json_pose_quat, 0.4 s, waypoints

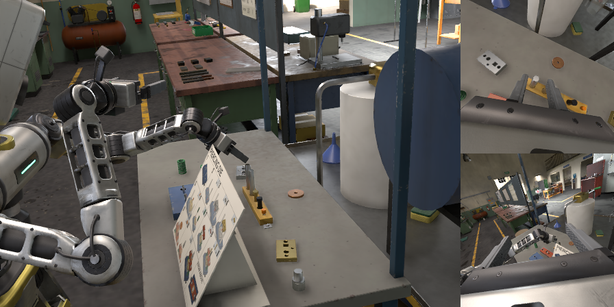R 362 86 476, 38 92 -7, 92 -38 -4, 110. L 570 442 141, 63 30 -72, 43 -90 1, 37. Base. Camera 594 -957 703, -4 93 -37, 100 1 -9
{"right": {"position": [0.362, 0.086, 0.476], "rotation": [0.392, -0.616, -0.394, -0.557], "gripper": 0.110}, "left": {"position": [0.570, 0.442, 0.141], "rotation": [0.081, -0.903, -0.207, -0.368], "gripper": 0.037}, "base": [0.000, 0.000, 0.000]}

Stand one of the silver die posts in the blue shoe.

{"right": {"rotation": [0.393, -0.616, -0.395, -0.557]}, "left": {"position": [0.579, 0.447, 0.135], "rotation": [0.086, -0.902, -0.213, -0.365], "gripper": 0.034}}
